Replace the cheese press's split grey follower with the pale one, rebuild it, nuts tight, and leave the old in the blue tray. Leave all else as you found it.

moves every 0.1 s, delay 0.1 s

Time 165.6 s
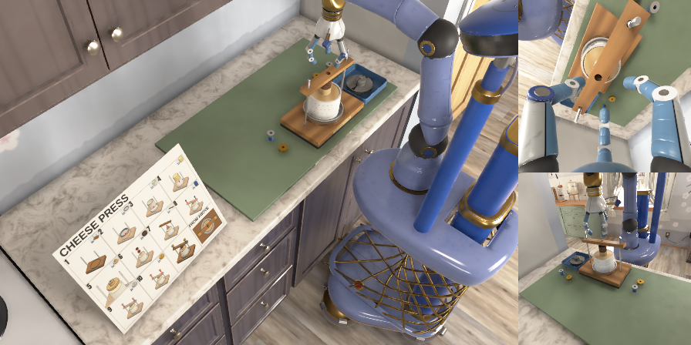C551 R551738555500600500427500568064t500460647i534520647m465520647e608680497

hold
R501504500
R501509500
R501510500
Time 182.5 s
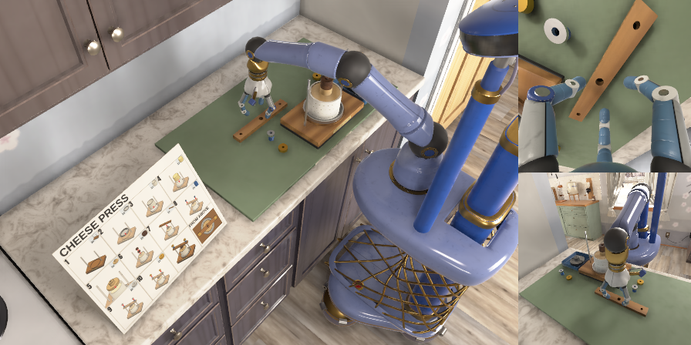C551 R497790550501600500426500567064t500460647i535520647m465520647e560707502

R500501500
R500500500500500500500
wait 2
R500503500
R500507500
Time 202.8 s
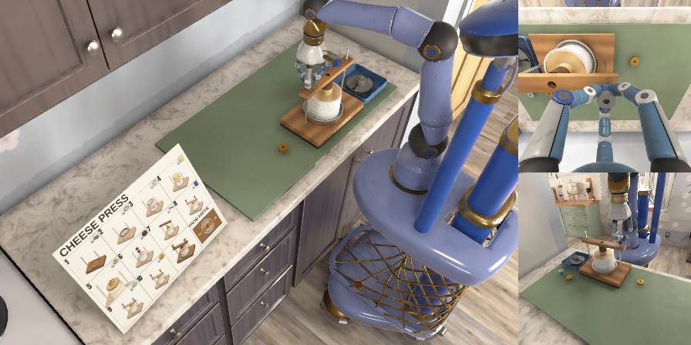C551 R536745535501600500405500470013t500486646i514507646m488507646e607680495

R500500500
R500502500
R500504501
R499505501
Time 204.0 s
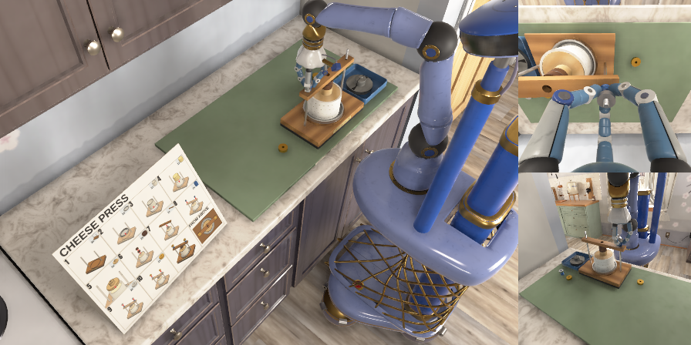C551 R536748535501600500405500470013t500486646i514507646m488507646e607680495

Rt500499500i501500500m499500500
Rt500499500i501500500m499501500
Rt500498500i501501500m499501500
Rt500498500i502501500m498501500
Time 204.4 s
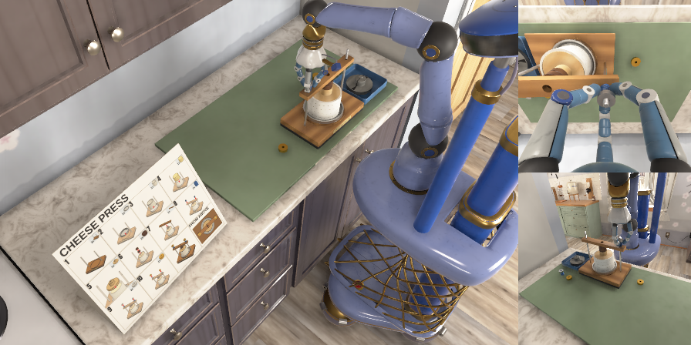C551 R536748535500600500405500470017t500484647i516508647m486508647e607680495

Rt500494500i505503500m495503500
Rt500490500i508505500m491505500
hold
Ri504503500
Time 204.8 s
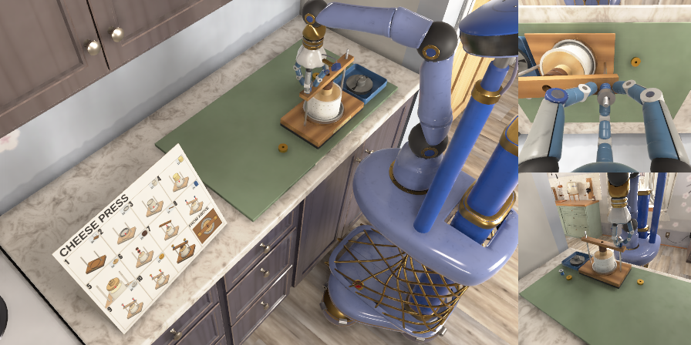C551 R536748535500600500405500470031t500476647i521512647m480512647e607680495

Rt500498500i501501500
R500499500
hold
R500495500
R500489500
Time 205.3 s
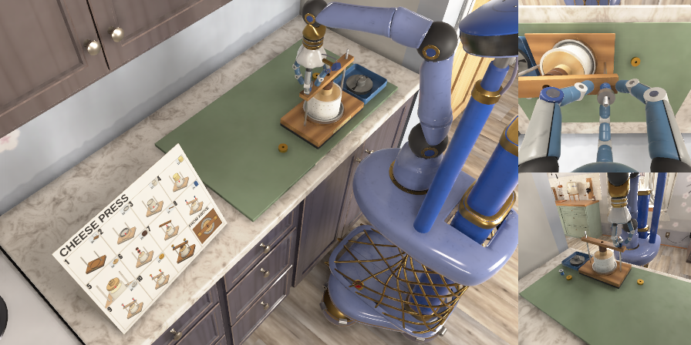C551 R536748535500600500405500470038t500473647i524514647m477514647e607680495

R501480501
R501470502
R503471509
R506480519
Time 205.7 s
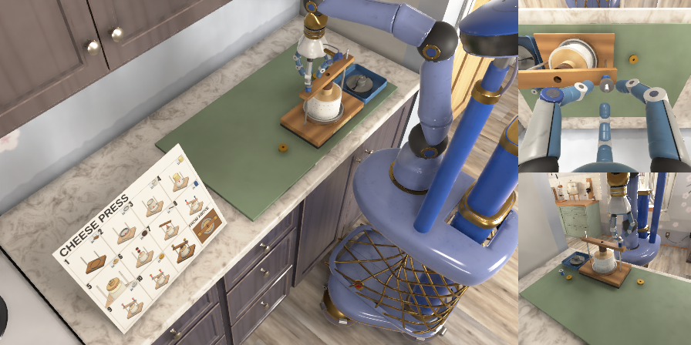C551 R537738536500600500405500470038t500473647i524514647m477514647e607680495

R511494532500500500500
R515506542
R516515548
R516521549e485505511
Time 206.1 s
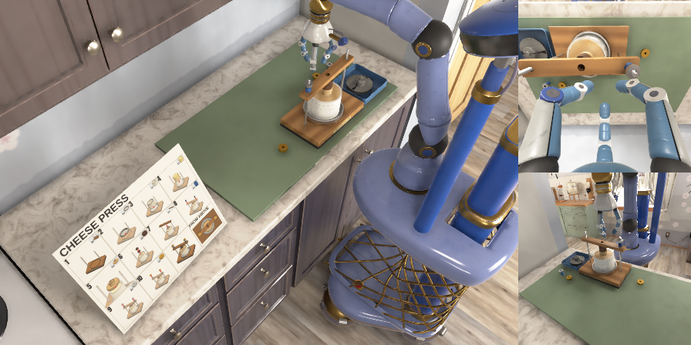C551 R542736551500600500405500470038t500473647i524514647m477514647e605681498

R517524548e484506512
R516525546e484507515
R516527546e484508518
R516528546e484510521
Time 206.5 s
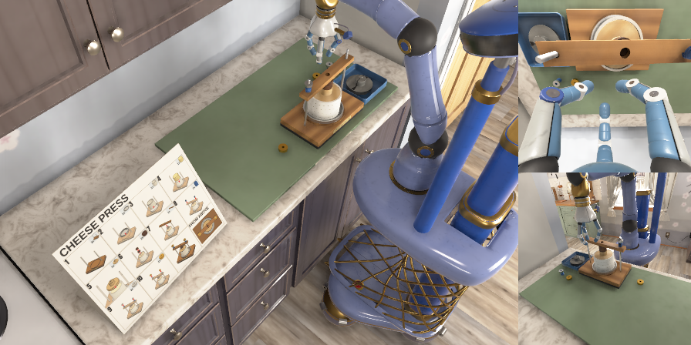C551 R549747571500600499405500470038t500473647i524514647m477514647e598683504

R515528545e484512523
R515529545e485515526
R515530545e486517528
R515530544
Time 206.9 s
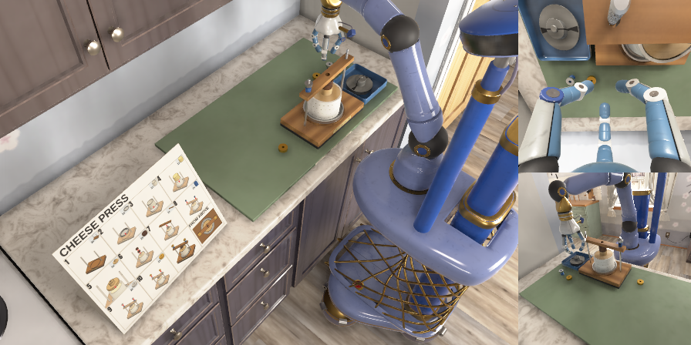C551 R556759590501600499405500470038t500473647i524514647m477514647e590689515

R515531543502501501500
R515534542
R513535538
R510536531501500500500
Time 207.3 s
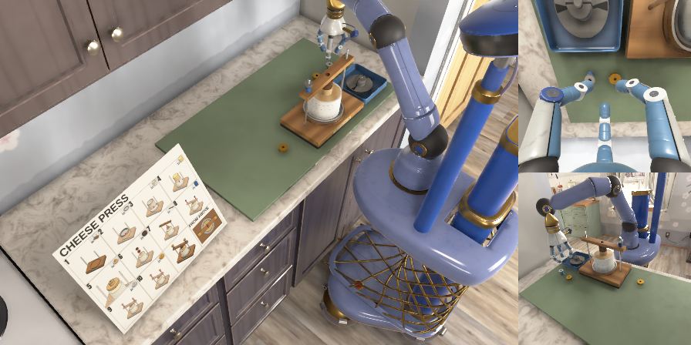C551 R563773608500600499404500471038t500473647i524514647m477514647e586698529

R506530521
R503521510
R500511502
R500506500
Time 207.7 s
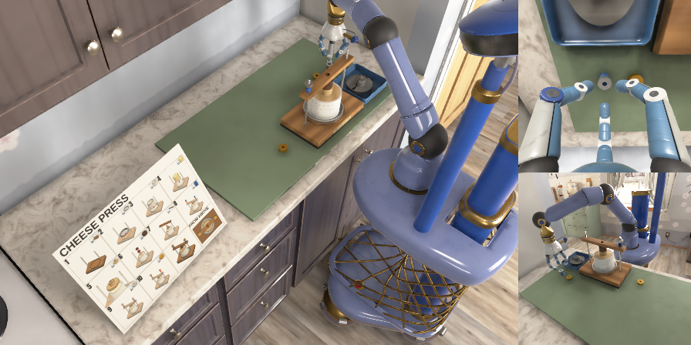C551 R565785616500600500404500471038t500473647i524514647m477514647e584705538

hold
hold
hold
R501504500
R502510501
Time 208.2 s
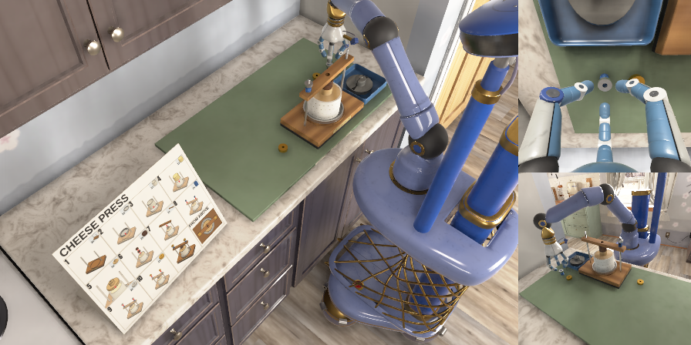C551 R565786616500600500404500471038t500473647i524514647m477514647e584705538

R502518501
R501522500t500502500i497499500m502499500
R500519500t500504499i495498499m504497499
R500513500t500502500i498499500m502499500
